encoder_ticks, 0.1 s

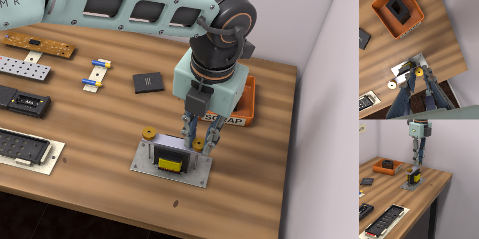R joints -8 39 -40 87 27 65 145, 545 -174 101, -1 1 -100, -4 -100 0, 22. Torso joints 268. Camera 118 -292 727, 57 21 -79, 41 -91 6
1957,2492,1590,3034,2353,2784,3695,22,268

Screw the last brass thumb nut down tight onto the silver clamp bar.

1957,2491,1592,3034,2352,2784,3691,32,268
